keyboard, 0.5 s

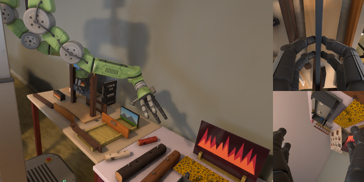R 130 361 683, 46 52 -72, 50 52 70, 126, tips 18 -74 147, 18 74 147, -18 74 147, -18 -74 147. L -334 468 1171, -3 100 -4, -69 -5 -73, 5, tips 18 10 146, 18 -11 147, -18 -11 146, -18 10 147. Base. Camera 627, 4 35 94, 99 -11 0

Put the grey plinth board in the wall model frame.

L> a1 f83 x5
